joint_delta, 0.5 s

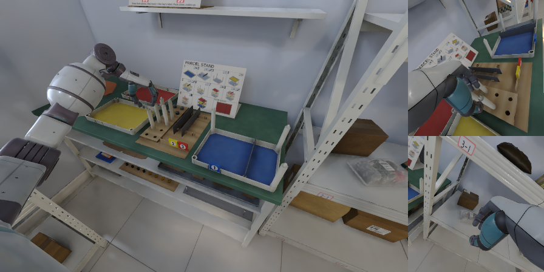R joints 35 81 19 118 78 -84 25, 589 -512 368, 1 1 -100, 100 0 1, 28, tips 21 34 153, 30 82 155, 6 82 155. L joints 66 55 -9 77 81 -89 -45, 747 577 182, 1 0 -100, -71 71 -1, 40, tips 21 -28 153, 34 -89 155, 9 -89 154. Torso joints 450. Base. Head 23 42. Camera 208 33 593, 69 29 -67, 39 -92 0

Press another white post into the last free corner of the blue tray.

R500501499500500501500501t500500500i500500500m500499499 L487496500494496513490491t500495500i500505500m500504500 B500500500 E501500
